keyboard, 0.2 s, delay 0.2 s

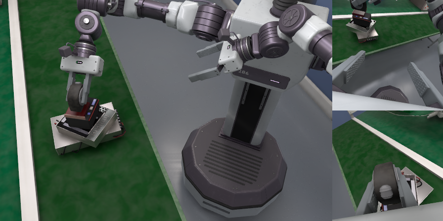R -253 641 568, -14 57 -81, -98 1 17, 32. L 97 599 685, -79 57 22, 27 0 96, 104. Camera 822, 0 76 65, 100 0 0

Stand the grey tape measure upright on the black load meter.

R> x32
